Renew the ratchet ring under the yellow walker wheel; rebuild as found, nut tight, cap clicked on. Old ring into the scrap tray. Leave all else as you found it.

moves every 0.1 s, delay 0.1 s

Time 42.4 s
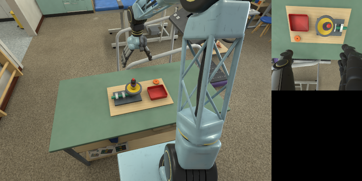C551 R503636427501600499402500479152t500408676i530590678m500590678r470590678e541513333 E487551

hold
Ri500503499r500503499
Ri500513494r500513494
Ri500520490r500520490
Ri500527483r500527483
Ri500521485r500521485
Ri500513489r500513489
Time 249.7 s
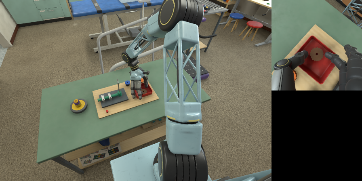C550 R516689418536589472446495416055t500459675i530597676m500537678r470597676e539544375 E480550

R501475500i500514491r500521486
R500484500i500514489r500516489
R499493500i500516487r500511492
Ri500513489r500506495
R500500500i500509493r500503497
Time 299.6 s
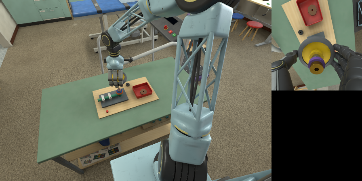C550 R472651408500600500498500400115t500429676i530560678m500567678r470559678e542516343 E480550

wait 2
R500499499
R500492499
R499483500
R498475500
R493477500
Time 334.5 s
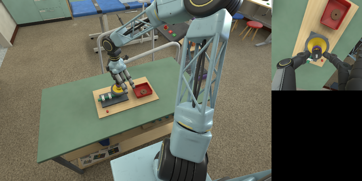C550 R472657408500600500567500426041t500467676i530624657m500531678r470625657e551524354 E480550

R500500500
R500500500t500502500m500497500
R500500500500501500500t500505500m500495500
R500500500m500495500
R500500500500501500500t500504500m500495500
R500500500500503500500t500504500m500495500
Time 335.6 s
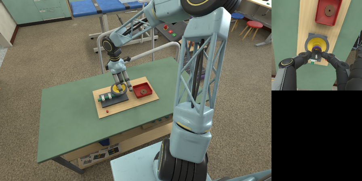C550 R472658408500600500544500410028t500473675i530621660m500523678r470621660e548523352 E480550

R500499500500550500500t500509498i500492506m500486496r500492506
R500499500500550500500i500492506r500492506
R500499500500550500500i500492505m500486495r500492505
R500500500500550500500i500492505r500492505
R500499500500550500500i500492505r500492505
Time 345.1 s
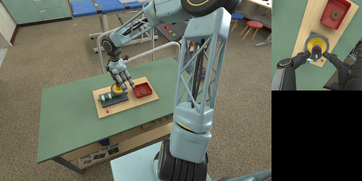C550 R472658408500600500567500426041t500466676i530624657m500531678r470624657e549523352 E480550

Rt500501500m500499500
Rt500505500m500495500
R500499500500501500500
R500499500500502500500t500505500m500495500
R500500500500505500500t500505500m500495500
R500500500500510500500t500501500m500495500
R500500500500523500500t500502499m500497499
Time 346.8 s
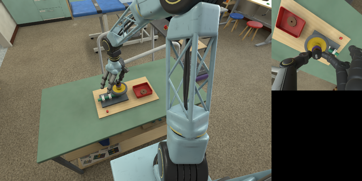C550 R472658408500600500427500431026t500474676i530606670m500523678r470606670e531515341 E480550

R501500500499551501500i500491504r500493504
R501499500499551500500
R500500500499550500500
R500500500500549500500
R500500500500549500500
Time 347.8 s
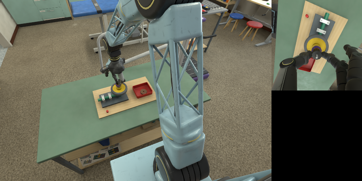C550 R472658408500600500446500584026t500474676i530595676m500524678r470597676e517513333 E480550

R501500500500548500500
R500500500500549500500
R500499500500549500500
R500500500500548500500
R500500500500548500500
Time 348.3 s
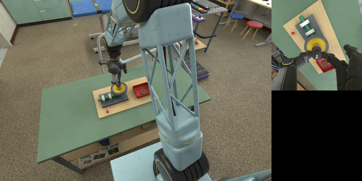C550 R472658408500600500528500596026t500474676i530595676m500524678r470597676e510513330 E480550

R501499500500548500500e491500495
R500500500500548501500
R500500500500548501500
R500499499500548500500
R500500500500548500500
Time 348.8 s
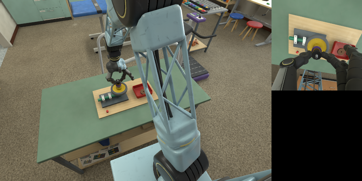C550 R472658408499600500591501542027t500474676i530595676m500523678r470597676e504513327 E480550

R500500500500549500500
R501499500500549500500
R500500500500549500500
R500500500500550500500
R500499500500550500500
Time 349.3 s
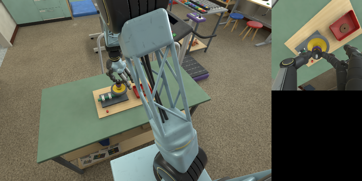C550 R472658408500600500591500458027t500474676i530595676m500523678r470597676e497514323 E480550

R500499500500550500500
R500499500500543500500
R500500500500525500500
hold
hold
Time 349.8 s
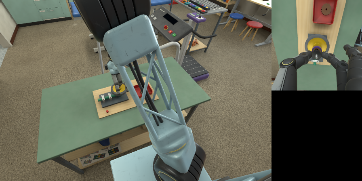C550 R472658408500600500538500408027t500474676i530595676m500523678r470597676e490516320 E480550

hold
Rt500505498m500492497
R500499500500499500500t500501500m500498500
R500499500500496500500t500499500m500501500
R500499500500491500500
R501500500500476500500t500499500m500501500
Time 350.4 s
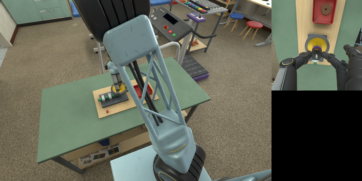C550 R472658408500600500540500408029t500473676i530595676m500525678r470597676e490516320 E480550

R500500500500461500500t500499500
R501500500500452500500t500496500i500502499m500504500r500502499
R500500500500450500500t500494500i500513493m500505500r500513492
R500500499500450500500i500520489m500505500r500520488
R500500500500450500500t500498500i500517490m500502500r500519487
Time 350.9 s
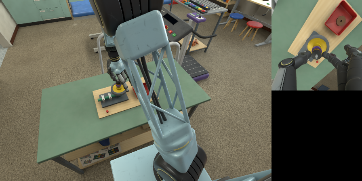C550 R472658408500600500587500451037t500469676i530599674m500529678r470600674e496514323 E480550

R500500500500450500500i500516489r500514490
R500500500500450500500i500511492r500505496
R500500500500451500500i500508494r500504497
R500500500500452500500r500505496
R500500500500452500500i500501499r500504496
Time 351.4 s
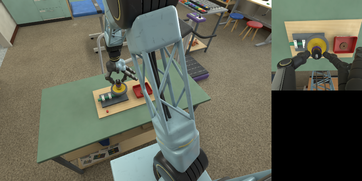C550 R472658408500600500596500528042t500466676i530623659m500531678r470620662e503513326 E480550

R500499500500452500500
R500499500500452500500r500504496
R500500500500452500500i500502498r500503497
R500500500500452500500
R500500500500452500500
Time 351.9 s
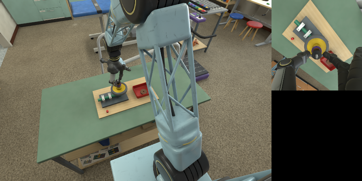C550 R472658408500600500534500594042t500466676i530623659m500531678r470621660e510513330 E480550

R500500500500452500500r500503497
R500500500500452500500
R501500500500452500500r500503497
R501500500500452500500r500503497
R500500500500452500500r500503497
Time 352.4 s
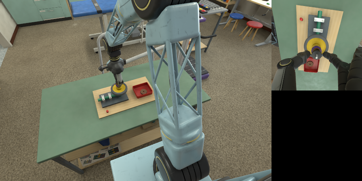C550 R472658408500600500451500587042t500466676i530623659m500531678r470618662e516513333 E480550

R500500500500452500500r500503497
R500500499500452500500
R500500499500451500500r500505496
R500500500500451500500
R500500500500450500500r500506495
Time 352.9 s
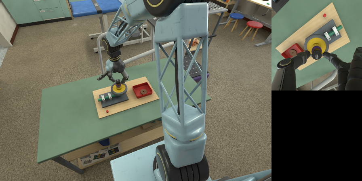C550 R472658408500600500402500520042t500466676i530623659m500531678r470616664e523514337 E480550

R500500500500450500500r500505496
R500500500500450500500r500504496
R500500500501450500500
R500500500500450500500
R500500500500450500500
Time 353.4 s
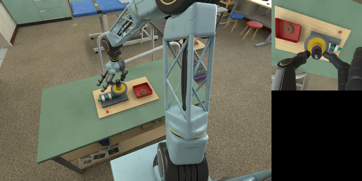C550 R472658408500600500423500436042t500467676i530623659m500531678r470623658e530515341 E480550

R500500500500450500500
R500500500500450500500
R500500500500450500500
R501500500500450500500
R501500500501450500500
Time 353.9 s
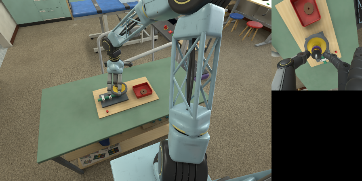C550 R472658408500600500501500400042t500467676i530623659m500531678r470624657e539518347 E480550

R500500499501449500500
R500500500500459500500
R500500500500479500500
hold
R499500499500500500500
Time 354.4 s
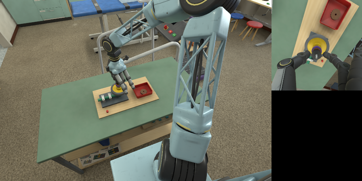C550 R472658408500600500567500426042t500467676i530623659m500531678r470624657e548522351 E480550

hold
hold
Rt500503500i500502498m500498500
R500500500500501500500t500506500m500494500e505503503
R500500500500502500500e508505505
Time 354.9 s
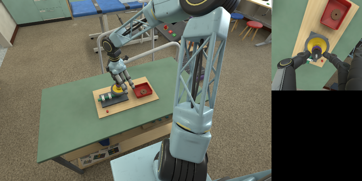C550 R472658408500600500567500426039t500468676i530623659m500530678r470624657e548522352 E480550

R501500500500502500500t500506500m500494500e508505505
R500500500500505500500t500501500m500494500
R500500500500510500500t500504498m500494498
R500500500500523500500t500512496i500499500m500483494r500495505
R500500500500536501500t500520493i500496504m500473488r500493506
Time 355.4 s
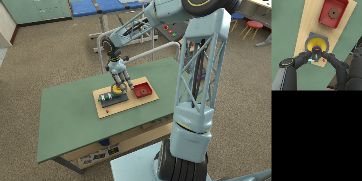C550 R472658408500600500559500419029t500472676i530622660m500524678r470624657e550523353 E480550

R500499500500546501500t500522492i500493506m500470486r500493506
R500499500499550500500i500493505m500469486r500492506
R500499500499551500500i500493505r500492506
R500499500500551500500i500493505r500492506
R500499500500551500500i500493505r500492505
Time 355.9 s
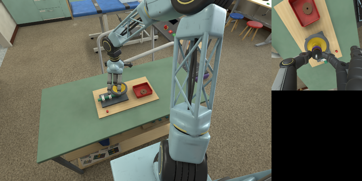C550 R472658408500600500480500402026t500474675i530611668m500523678r470613667e541519347 E480550

R500499500500550500500r500492505
R500499500500550500500i500499501r500494504
R500499500500549500500i500501499r500494504
R500499500499549500500
R501499500499549500500r500499500
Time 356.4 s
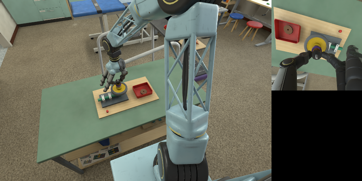C550 R472658408500600500411500454026t500474675i530605672m500523678r470602674e531515341 E480550

R500499500500549500500
R500499500500549500500
R500499500500550500500r500497501
R500499500500550500500
R500499500500549500500r500496502
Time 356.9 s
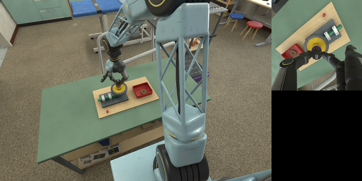C550 R472658408500600500408500539026t500474675i530603673m500523678r470600674e523514337 E480550

R501499500500549500500r500496502
R501499500500549500500
R500499499500549500500
R500499500500549501500
R501499500500549501500
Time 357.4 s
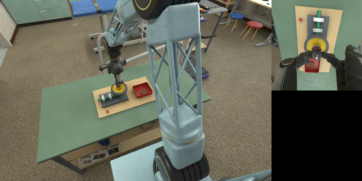C550 R472658408500600500470500595026t500474675i530603673m500523678r470596676e516513333 E480550

R500499499500549500500
R500499500500550500500
R500499500500550500500
R501499500500549500500
R500499500500549500500
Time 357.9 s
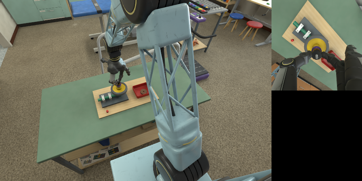C550 R472658408500600500554500584026t500474675i530603673m500523678r470596676e509513330 E480550

R500499500500549500500e490500494
R500499500500549500500
R500499500500549500500
R500499500500549500500
R500499500500550500500
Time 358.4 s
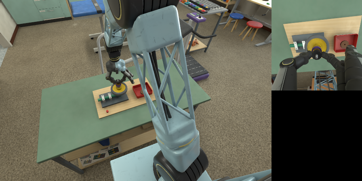C550 R472658408500600500599500513026t500474675i530603673m500523678r470596676e503513327 E480550

R500499500500550501500
R500498500500549501500
R501498500500541500500
R500499500500530500500
R500499500500518500500e491501495
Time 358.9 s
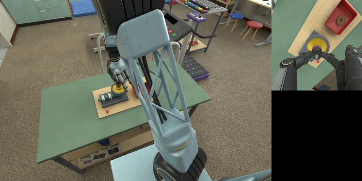C550 R472658408500600500578500438025t500475675i530603673m500523677r470596676e496514323 E480550

R500499500500509500500
R500499500500504500500
hold
hold
R500499500500501500500
R500499500500502500500
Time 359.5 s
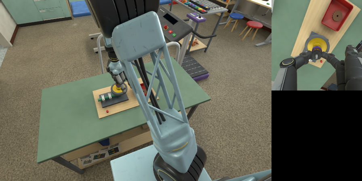C550 R472658408500600500571500429025t500475675i530603673m500523677r470596676e494515322 E480550

R500499500500513500500
R500499500500527500500
R500499500500528500500
R500499499500517500500
R501499500
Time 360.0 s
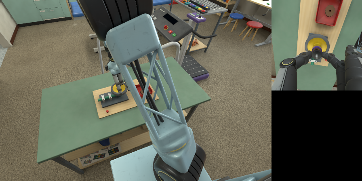C550 R472658408500600500548500412027t500474675i530603673m500524678r470596676e491516321 E480550

hold
R501499501500503501500
hold
hold
Rt500514495i500503498m500478492r500499500
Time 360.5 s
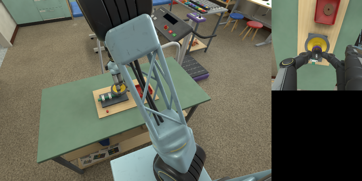C550 R472658407500600500546500411027t500474676i530603673m500524678r470596676e491516321 E480550

Rt500503499i500501499m500495499r500499500
R502498501t500499500i500501500m500500501r500501500
Rm500500499r500501500
R501499500t500499500m500500499
Ri500501500m500500499
R500498500t500497500i500502499m500503500r500503498
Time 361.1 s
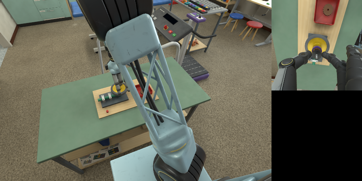C550 R472658408500600500544500410032t500471676i530603673m500527678r470596676e491515320 E480550

R500496500t500492500i500510493m500507500r500514492
R500487500i500513491r500517490
R500478499t500496500i500510493m500504500r500519488
R499474498500499500500i500513490r500515489
R498478496500497499500i500509492r500511492
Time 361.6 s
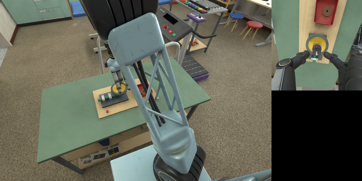C550 R472652407499600500544500410046t500464676i530615666m500533678r470616664e493514318 E480550

R495495490500491499500i500508493r500506495
R491511484500484500500r500503497
R486527475500474500500r500502498
R482536469500466500500i500505496
R480542463500461500500
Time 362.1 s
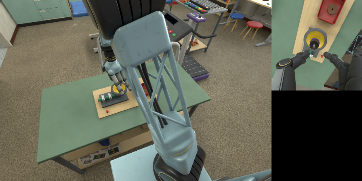C550 R467655400500600500568500426046t500464676i530621660m500533678r470624657e495512315 E480550

R479543462500459500500
R480543462500459500500i500501499
R479543462500459500500
R480542463500462500500
R482538467500467500500
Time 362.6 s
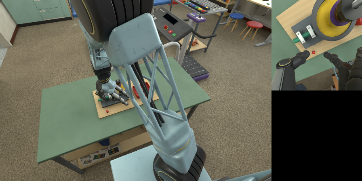C550 R457677381500600500599500490046t500464676i530625657m500533678r470624657e490515318 E480550

R489530478500479500500
R494521489500491501500
R498511496500498501500
R499505499
hold
